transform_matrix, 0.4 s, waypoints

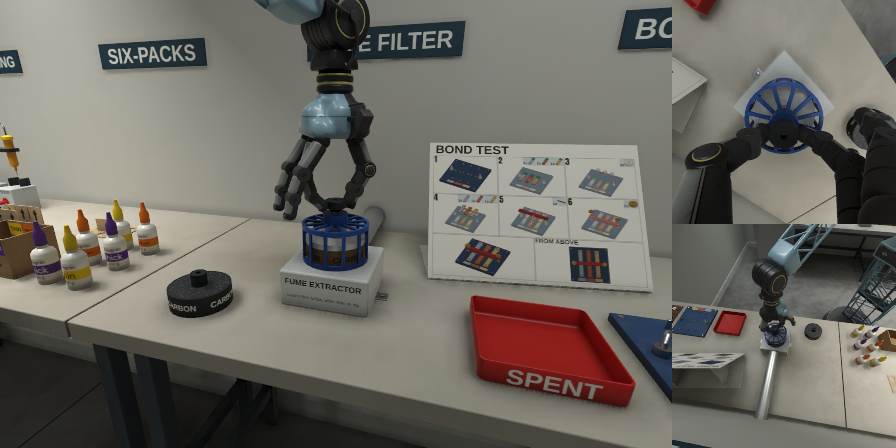R 950 0 185, 1 0 -100, -100 -6 -1, 30, tips 0 -28 176, 30 95 176, 0 25 178, -30 94 176. Camera 720 -564 334, 36 88 -31, 93 -38 0
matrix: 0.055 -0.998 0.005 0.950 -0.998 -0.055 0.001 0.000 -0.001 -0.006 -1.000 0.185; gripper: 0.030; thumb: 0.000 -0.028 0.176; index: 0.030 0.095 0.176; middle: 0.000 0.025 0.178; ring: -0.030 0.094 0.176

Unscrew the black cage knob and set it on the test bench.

matrix: 0.031 -1.000 0.006 0.949 -1.000 -0.031 0.001 -0.001 -0.001 -0.006 -1.000 0.186; gripper: 0.032; thumb: 0.000 -0.029 0.176; middle: 0.000 0.026 0.178; ring: -0.030 0.094 0.177
